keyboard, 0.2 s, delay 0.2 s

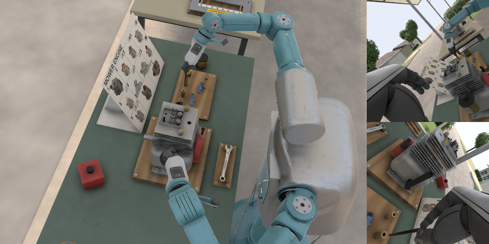R 121 1225 1151, -24 96 12, -45 0 -89, 0, tips 15 38 124, 16 54 125, 7 44 65. L 62 1041 565, -8 94 33, 22 34 -91, 82, tips 15 2 125, 21 -96 126, 4 -96 125. Base. Camera 2169, 7 81 58, 100 -9 0

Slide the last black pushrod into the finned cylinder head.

-
